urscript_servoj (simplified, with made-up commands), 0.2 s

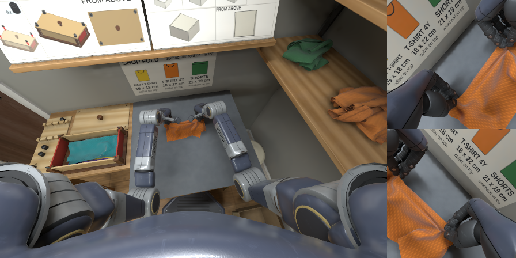R joints -11 22 -9 74 7 -59 -6, 550 -30 57, 0 0 -100, 91 42 0, 0, tips 15 38 125, 21 49 125, 7 49 126, -13 47 122, -27 49 109. L joints -39 14 39 87 -3 -61 -9, 523 141 56, 0 0 -100, -99 13 0, 0, tips 14 -45 123, 22 -52 126, 5 -48 126, -13 -47 122, -27 -49 109. Torso joints 660. Base. Head 0 60. Camera 100 0 724, 50 0 -87, 0 -100 0
right: servoj([-0.1952, 0.3876, -0.1589, 1.2880, 0.1248, -1.0285, -0.0993])
right: rq_move(255)
right: set_thumb([0.015, 0.038, 0.125])
right: set_index([0.021, 0.049, 0.125])
right: set_middle([0.007, 0.049, 0.126])
right: set_ring([-0.013, 0.047, 0.122])
right: set_little([-0.027, 0.049, 0.109])
left: servoj([-0.6726, 0.2395, 0.6746, 1.5174, -0.0568, -1.0651, -0.1529])
left: rq_move(255)
left: set_thumb([0.014, -0.045, 0.123])
left: set_index([0.022, -0.052, 0.126])
left: set_middle([0.005, -0.048, 0.126])
left: set_ring([-0.013, -0.047, 0.122])
left: set_little([-0.027, -0.049, 0.109])
set_torso([0.660])
set_base([0.000, 0.000, 0.0000])
set_head([0.0011, 1.0484])

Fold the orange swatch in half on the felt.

right: servoj([-0.1963, 0.4108, -0.1578, 1.2239, 0.1316, -0.9854, -0.1066])
right: set_thumb([0.020, 0.076, 0.104])
right: set_index([0.019, 0.030, 0.116])
right: set_middle([0.005, 0.037, 0.120])
right: set_ring([-0.013, 0.048, 0.122])
left: servoj([-0.6523, 0.2632, 0.6757, 1.4602, -0.0598, -1.0255, -0.1736])
left: set_thumb([0.020, -0.077, 0.105])
left: set_index([0.019, -0.030, 0.116])
left: set_middle([0.005, -0.036, 0.119])
set_base([0.000, 0.000, -0.0002])
